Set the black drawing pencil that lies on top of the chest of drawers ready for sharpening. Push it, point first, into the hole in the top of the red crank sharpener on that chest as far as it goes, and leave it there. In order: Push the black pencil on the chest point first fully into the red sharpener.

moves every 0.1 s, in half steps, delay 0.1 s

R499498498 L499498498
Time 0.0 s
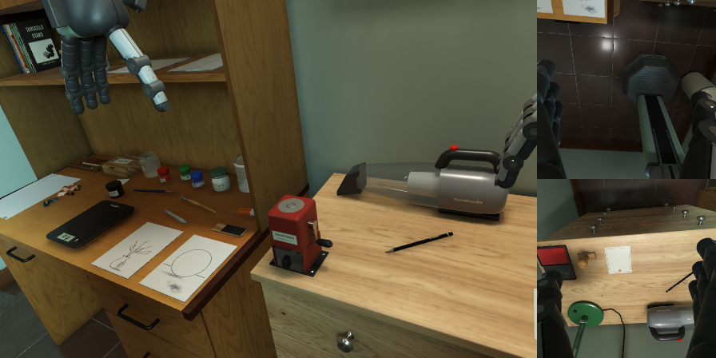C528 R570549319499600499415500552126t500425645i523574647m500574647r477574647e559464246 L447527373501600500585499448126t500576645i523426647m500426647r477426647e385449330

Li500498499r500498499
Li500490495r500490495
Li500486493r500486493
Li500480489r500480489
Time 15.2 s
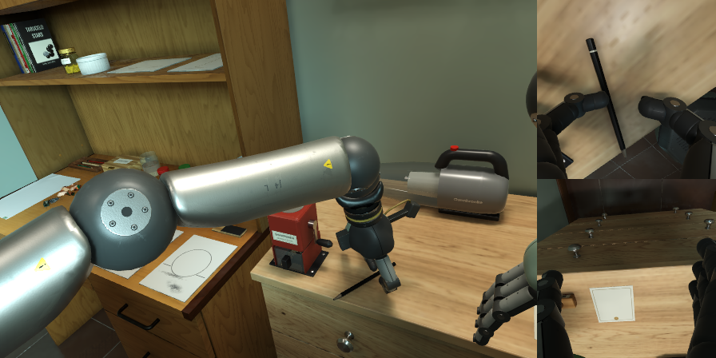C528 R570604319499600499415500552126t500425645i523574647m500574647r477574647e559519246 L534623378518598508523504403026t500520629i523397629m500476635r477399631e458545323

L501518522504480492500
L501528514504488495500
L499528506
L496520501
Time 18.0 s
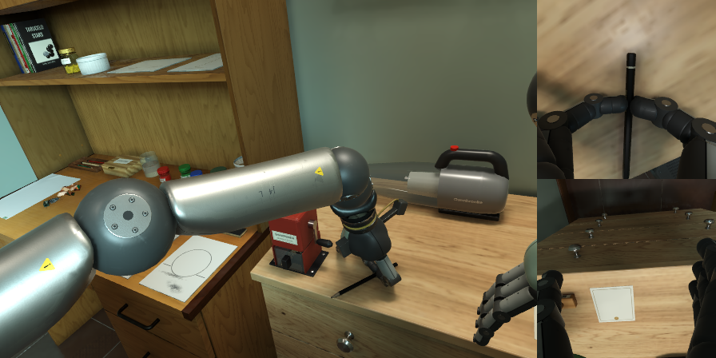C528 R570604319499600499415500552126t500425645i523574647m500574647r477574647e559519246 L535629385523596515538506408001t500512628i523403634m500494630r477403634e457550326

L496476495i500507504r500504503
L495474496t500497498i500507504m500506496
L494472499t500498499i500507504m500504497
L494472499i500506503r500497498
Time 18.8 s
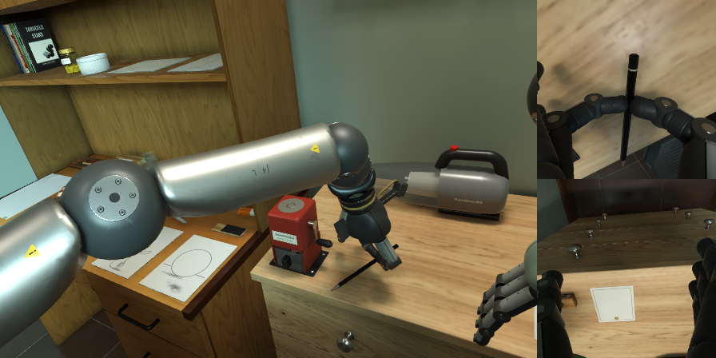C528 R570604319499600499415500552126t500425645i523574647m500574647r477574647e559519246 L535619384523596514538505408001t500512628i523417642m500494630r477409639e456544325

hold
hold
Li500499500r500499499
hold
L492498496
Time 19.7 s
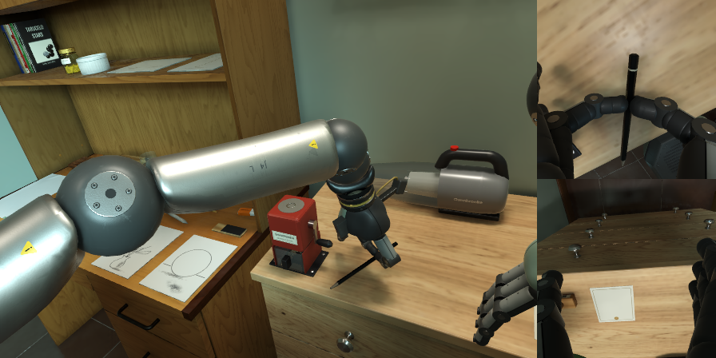C528 R570604319499600499415500552126t500425645i523574647m500574647r477574647e559519246 L535618384523596514538505408001t500512628i523416642m500494630r477411640e456543325

L500464510505502486500t500495498i500501500m500509495
L497442515507502477500t500493496i500503501m500512492r500498498
L496426518511502469500t500494496i500504502m500511493r500499499
L490412523516500462500t500492495i500504502m500513491
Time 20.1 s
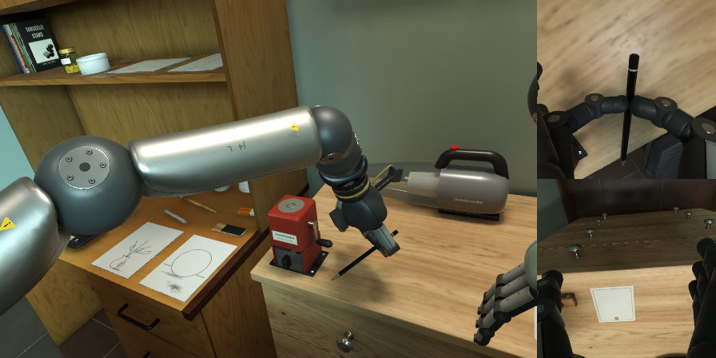C528 R571604319499600499415500552126t500425645i523574647m500574647r477574647e559519246 L536611386532593517538504407000t500512629i523417642m500494630r477412640e448537330

L480412523518498458500t500491494m500515489e377474557
L470406523522494453500t500489493i500503501m500517487r500497498
L460408523522492450500t500488492i500502501m500519485
L452412519522488450500t500487491m500521483
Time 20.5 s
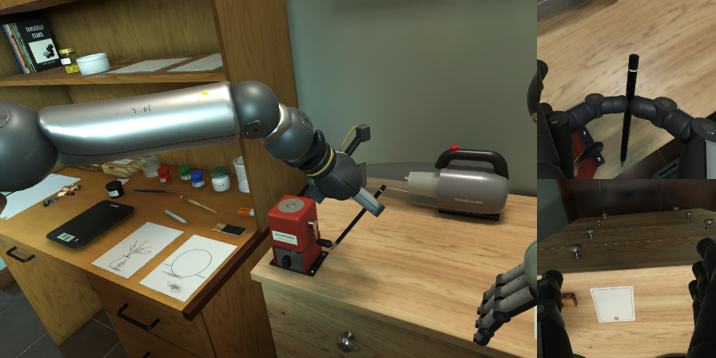C528 R570604319499600499415500552126t500425645i523574647m500574647r477574647e559519246 L533592392558575531541505409000t500512628i523421644m500494630r477415642e420528342

L447418516523484452500t500486491m500522483
L443422514525480453500
L439428512524476456500
L433442511525470460500
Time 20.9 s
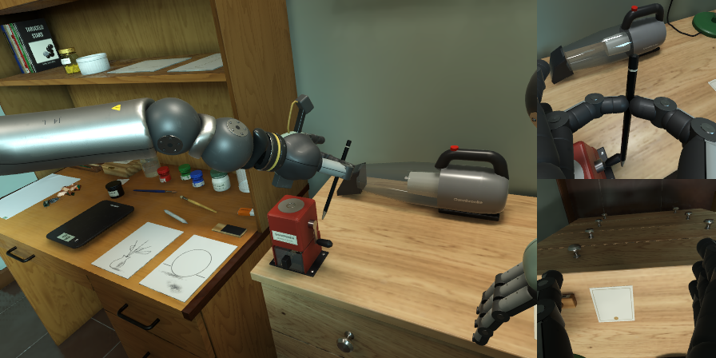C528 R570603319499600499415500552126t500425645i523574647m500574647r477574647e559519246 L522572397576542550553504415000t500512628i523422645m500494630r477415642e393530347

L427456513525466463500
L424476513522464470500
L429494512519464478500e478518501
L440504508513470485500
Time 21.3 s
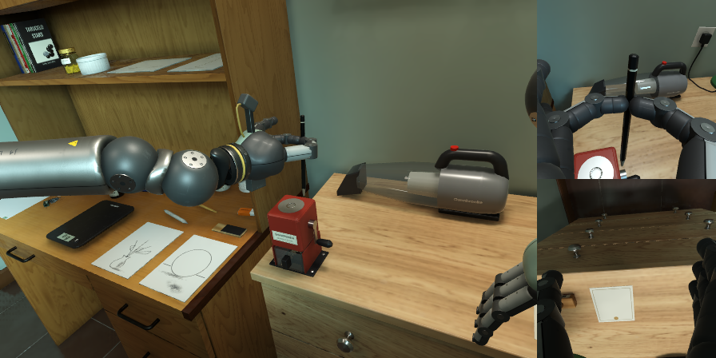C528 R570603319499600499415500552126t500425645i523574647m500574647r477574647e559519246 L506561400568512572573501431000t500511628i523422645m500494631r477414642e379535348

L456506506510478490500
L478504501505488496500
hold
hold
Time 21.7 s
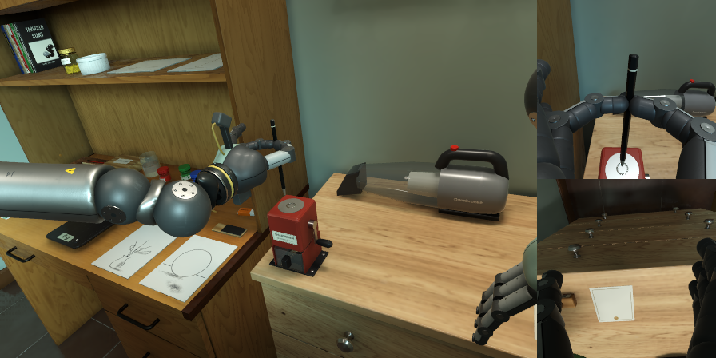C528 R570603319499600499415500552126t500425645i523574647m500574647r477574647e559519246 L496562402555501583583499445000t500511628i523422645m500494631r477414642e377537348

L499500498
hold
Lt500486490m500523481
L504504502502500499500t500485489m500524479
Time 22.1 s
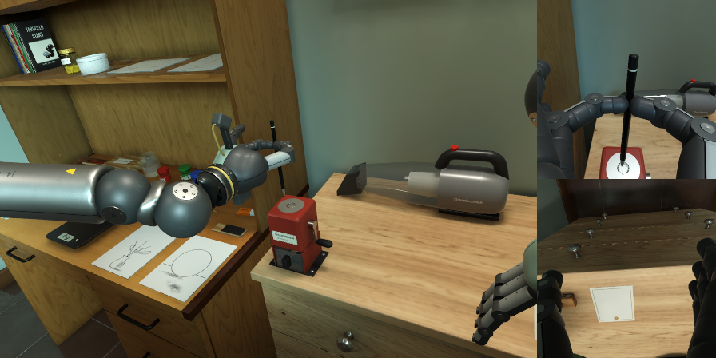C528 R570604319499600499415500552126t500425645i523574647m500574647r477574647e559519246 L496563402555501583583499445000t500511628i523422645m500494631r477414642e377537348

L509512505
L510516507
L506516505
L503514500
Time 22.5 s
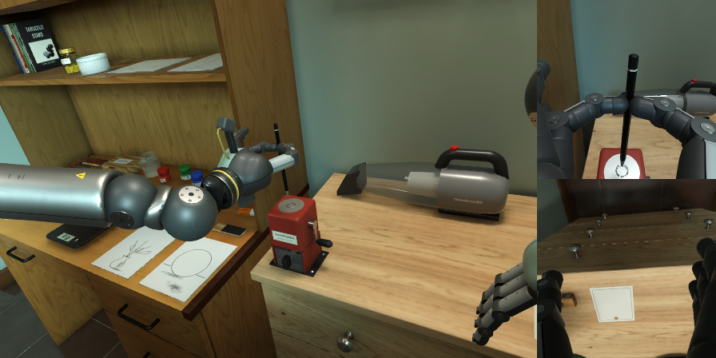C528 R570604319499600499415500552126t500425645i523574647m500574647r477574647e559519246 L497565403555500583583499445000t500511628i523422645m500494631r477414642e380537348

L500510497t500488492i500502501m500521484r500498499
L498510497t500491495i500504502m500516489r500499499
L499512498t500494496m500512492
L499516498i500501500r500499499
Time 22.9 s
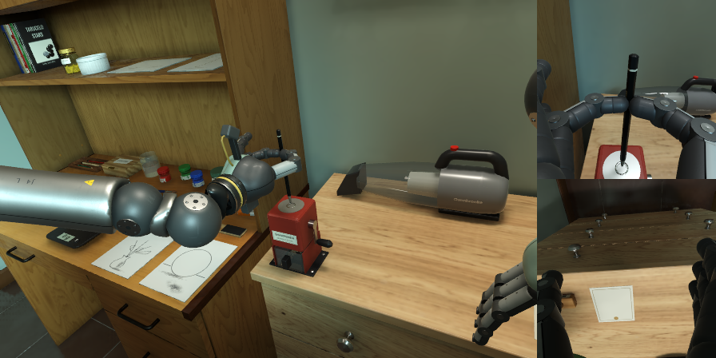C528 R570603319499600499415500552126t500425645i523574647m500574647r477574647e559519246 L498568404555500583583499445000t500512629i523423645m500494631r477414642e381537349

L499516498i500499499r500501501
L500518497i500498499r500503501
L499522496
L498524497r500500499
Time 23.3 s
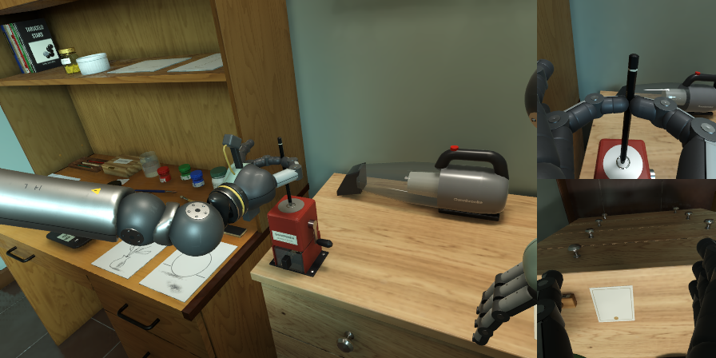C528 R570603319499600499415500552126t500425645i523574647m500574647r477574647e559519246 L498572404555500583583499445000t500512629i523424646m500494631r477414642e383538349

L499524498i500499500r500502501
L499530498t500492495m500513490r500505502
L499534498t500491494m500516488
L499534498t500489493m500518486
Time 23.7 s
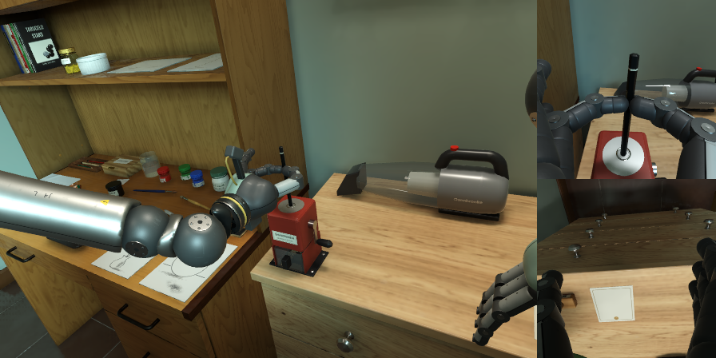C528 R570603319499600499415500552126t500425645i523574647m500574647r477574647e559519246 L498577404555499583583499445000t500512629i523422645m500494631r477417643e385538349

L499532498t500488492m500520484r500502501
L499528498t500486491m500522482
L498522497t500485489m500524480
L498522497
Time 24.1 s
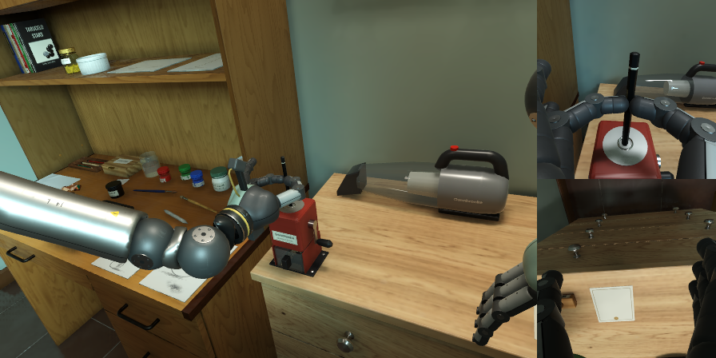C528 R570603319499600499415500552126t500425645i523574647m500574647r477574647e559519247 L498581404555499583583499445000t500512629i523422645m500494630r477422645e388538350

hold
hold
hold
L499508498t500488492m500519486
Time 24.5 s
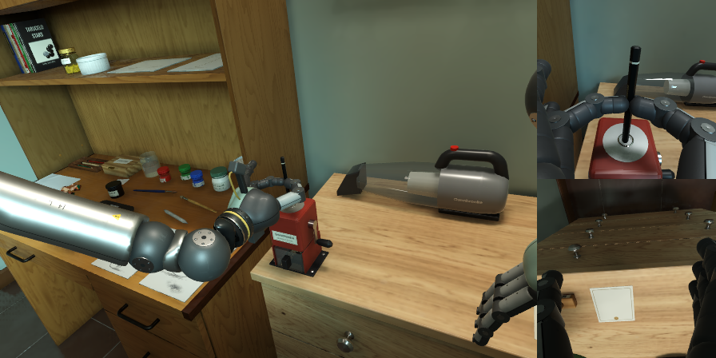C528 R570603319499600499415500552126t500425645i523574647m500574647r477574647e559519247 L498582404555499583583499445000t500512629i523422645m500494630r477422645e389539350

L499500498t500496498m500507496
L498500497t500501500m500501500
Lm500499500
L498500494t500501500
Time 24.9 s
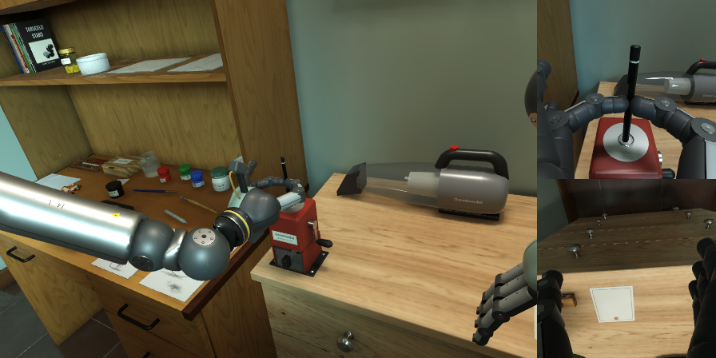C528 R570604319499600499415500552126t500425645i523574647m500574647r477574647e559519246 L498583404555500583583499445000t500512629i523422645m500494631r477422645e388539350

L495498491t500501500m500498500
L489494483t500503500m500497500
L481490472t500507500i500492496m500491500r500492496
L471482456t500510500i500486492m500488500r500484491
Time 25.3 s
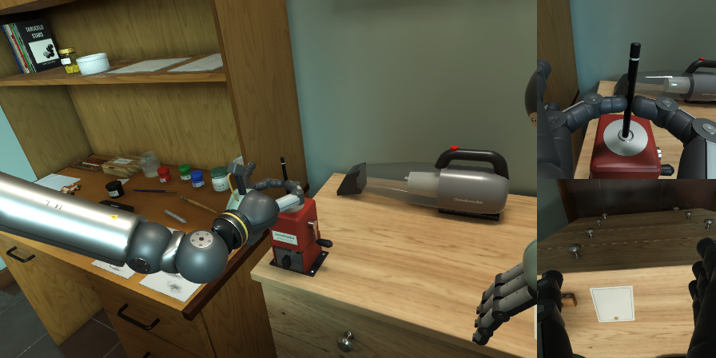C528 R570604319499600499415500552126t500425645i523574647m500574647r477574647e559519246 L496583401555500583583499445005t500514629i523422645m500492631r477422645e387537349

L463474445t500512501i500484491m500487500r500481488
L459470441t500512501i500485490m500487500r500485490
L463468442t500512501i500488491m500488500r500489492
L470472455t500512504i500491493m500488501r500493495
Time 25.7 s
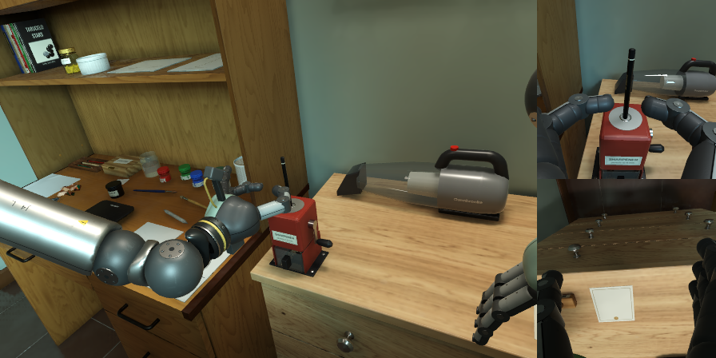C528 R570603319499600499415500552126t500425645i523574647m500574647r477574647e559519246 L490578391555500583583499445028t500524629i523407637m500479631r477405635e381532347

L478480469t500513508m500488506e480492493
L488490484t500510509m500490508r500499499e490496497
L497496492t500505505i500499499m500493506r500499499e498500501
Lt500501501e502502503
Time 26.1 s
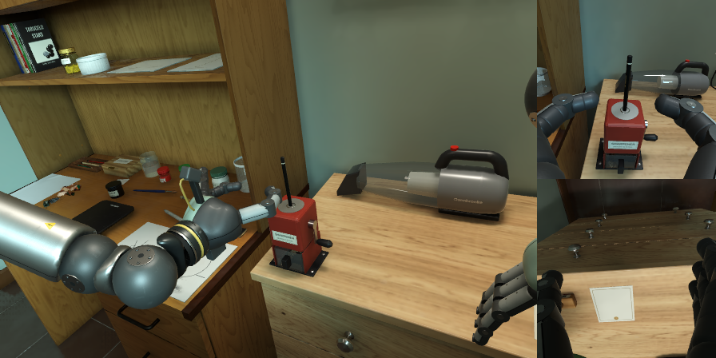C528 R570603319499600499415500552126t500425645i523574647m500574647r477574647e559519246 L485574384555500583583499445055t500538636i523398630m500465636r477399630e376529345

Lt500499499r500498498e502502503
Le502502503
L499498498i500498498e500504503
Lt500500499e500504503
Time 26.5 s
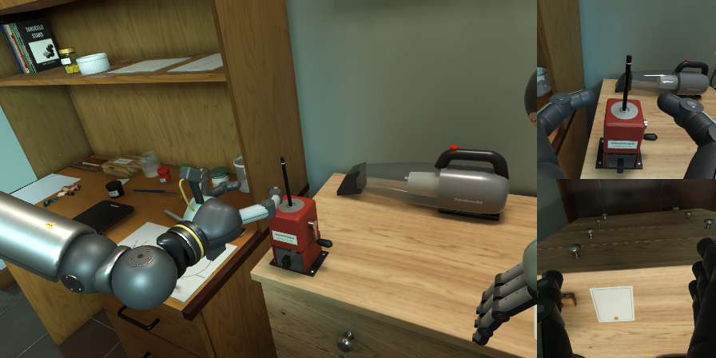C528 R570604319499600499415500552126t500425645i523574647m500574647r477574647e559519246 L485574384555500583583499445060t500539638i523399631m500462638r477399631e377529345

Lr500497497e501504502
Lt500501500
hold
hold
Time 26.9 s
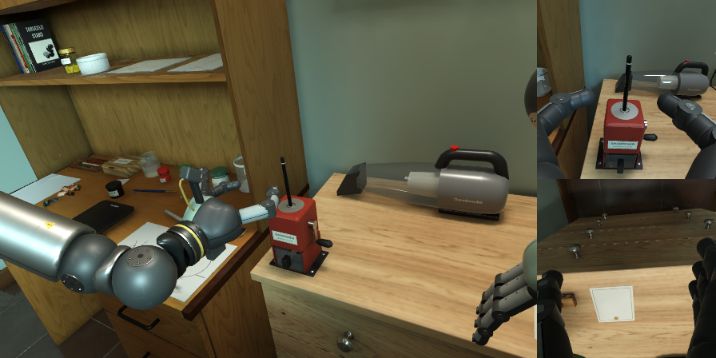C528 R570604319499600499415500552126t500425645i523574647m500574647r477574647e559519246 L485574384555500583583499445059t500539637i523399631m500462638r477399631e377529345

hold
hold
hold
hold
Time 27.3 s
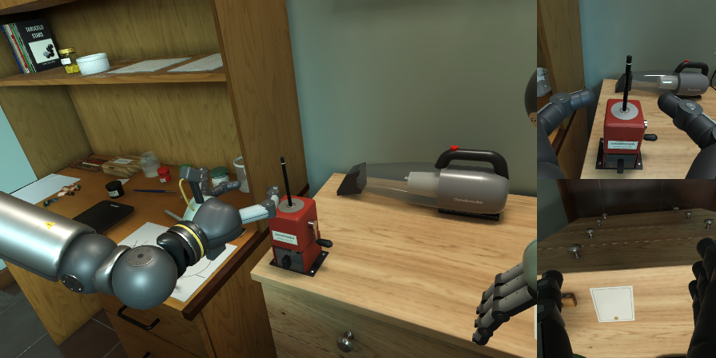C528 R570603319499600499415500552126t500425645i523574647m500574647r477574647e559519246 L485574384555500583583499445060t500540637i523399631m500462638r477399631e377529345

done
